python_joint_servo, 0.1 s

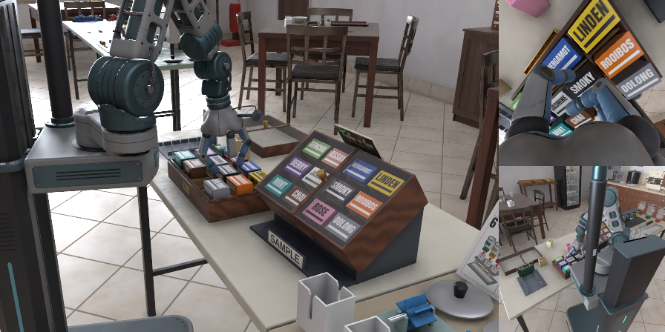R joints 68 -114 18 135 5 19 -151, 355 51 95, 14 4 -99, -95 -27 -15, 47, tips 0 -29 158, -22 0 116, 0 37 157, -126 0 136. Torso joints 585. Base. Camera 173 -1215 594, 17 91 -37, 98 -18 1
arm.servo_j([1.188, -1.996, 0.322, 2.358, 0.083, 0.334, -2.641])
arm.gripper.move(0.047)
arm.move_thumb(0.000, -0.029, 0.158)
arm.move_index(-0.022, 0.000, 0.116)
arm.move_middle(0.000, 0.037, 0.157)
arm.move_ring(-0.126, 0.000, 0.136)
torso.move(0.585)
base.move(0.000, 0.000, 0.000)

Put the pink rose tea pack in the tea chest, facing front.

arm.servo_j([1.183, -1.972, 0.253, 2.333, 0.082, 0.431, -2.605])
arm.gripper.move(0.046)
arm.move_index(-0.022, 0.000, 0.117)
